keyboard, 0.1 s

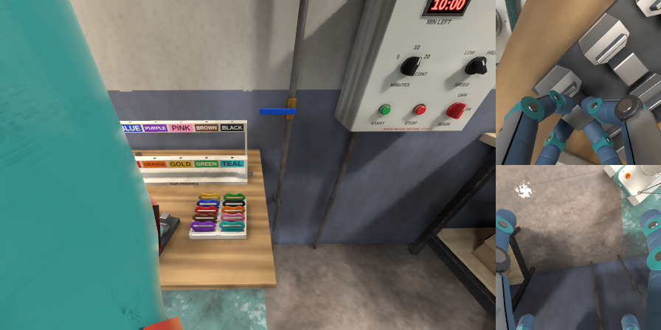R 503 -65 -1, 0 100 0, -58 0 82, 126, tips 0 -73 123, 72 0 123, 0 72 123, -72 0 123. L -245 404 273, -1 100 1, -98 -1 20, 13, tips 0 13 122, 14 0 122, 0 -13 123, -14 0 122. Base. Head 55 35. Camera 455, 0 57 82, 100 0 0

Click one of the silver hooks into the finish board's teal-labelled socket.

L> d2 r17 w3 x12
